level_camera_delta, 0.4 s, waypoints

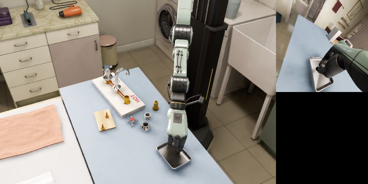R 168 905 708, -2 99 -13, -13 -13 -98, 0, tips 20 45 148, 23 65 150, 8 54 75, -14 52 67. Base. Camera 957, 0 65 76, 100 0 0

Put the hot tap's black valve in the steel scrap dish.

R500513499500500500501t501509497i501491497m500500500r500500500 B500500500
